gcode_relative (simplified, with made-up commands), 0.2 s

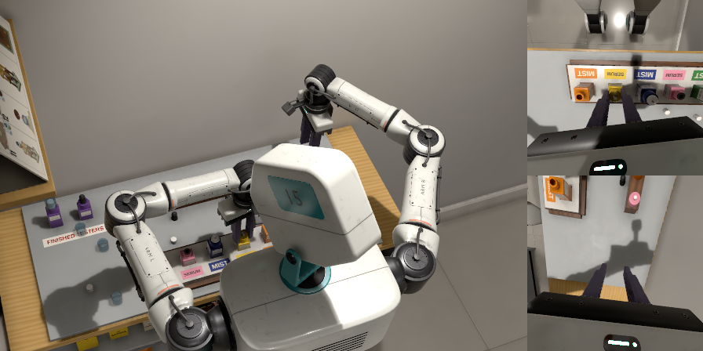R 569 -249 159, 0 0 -100, 100 0 0, 40. L 400 -5 83, 0 0 -100, -16 99 0, 27. Base. Camera -544 404 1728, 54 -26 -80, -35 -94 7

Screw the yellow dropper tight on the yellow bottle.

T2 G91 G1 X0.0 Y0.0 Z0.0 A0.0 B0.0 C-22.5 S16.6
